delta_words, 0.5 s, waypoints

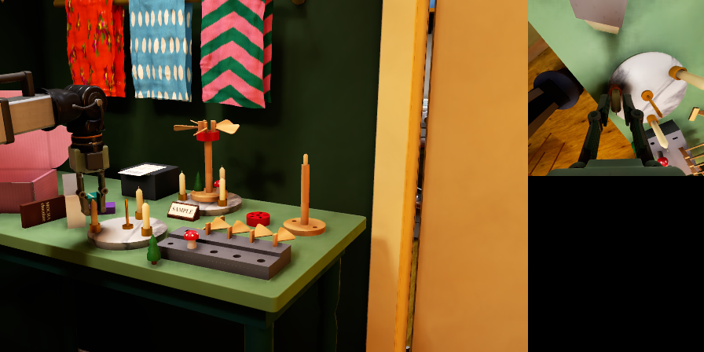R -372 348 1151, 1 100 2, 83 -2 55, 22. Base. Camera 426, 0 24 97, 100 0 0

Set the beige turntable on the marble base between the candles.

R up 22 close 2 B500500500
